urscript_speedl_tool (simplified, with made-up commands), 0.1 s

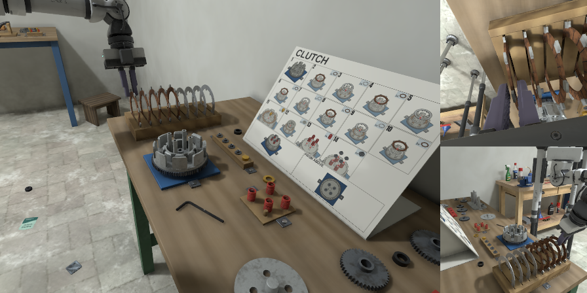R -249 276 760, 19 92 -34, 87 0 49, 12. Base. Camera 392, 3 51 86, 100 -5 0

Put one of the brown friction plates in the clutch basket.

speedl(in_tool([0.000, 0.000, 0.000, -0.04, 0.02, 0.01]), a=5)
rq_move(255)
set_base([0.000, 0.000, 0.00])
